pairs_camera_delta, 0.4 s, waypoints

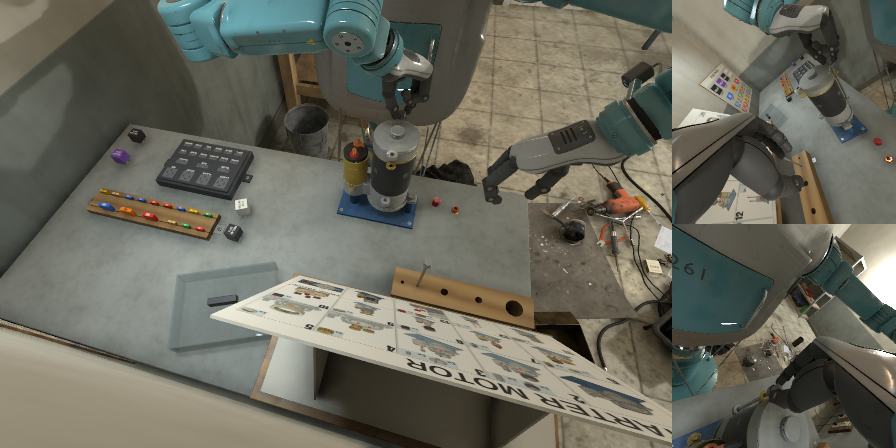R 122 -210 609, 5 51 86, 92 -36 16, 1, tips 15 35 125, 16 59 126, 6 43 75. L 266 -47 493, 4 52 85, 100 0 -4, 36, tips 15 -21 124, 24 -72 125, 6 -72 125. Base. Camera 668, -4 -52 -85

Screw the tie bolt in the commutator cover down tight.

R: position x=-1 y=+1 z=+0 rotation rx=+1.3 ry=+18.9 rz=+31.5 grip=-1 thumb thumb_x=+1 thumb_y=+10 thumb_z=-4 index index_x=+2 index_y=-12 index_z=-5 middle middle_x=+0 middle_y=+0 middle_z=-3 | L: position x=+0 y=+0 z=+0 grip=+1 thumb thumb_x=+0 thumb_y=+0 thumb_z=+0 index index_x=+0 index_y=+0 index_z=+0 middle middle_x=+0 middle_y=+0 middle_z=+0 | base forward=+0 left=+0 turn_left=+0.0
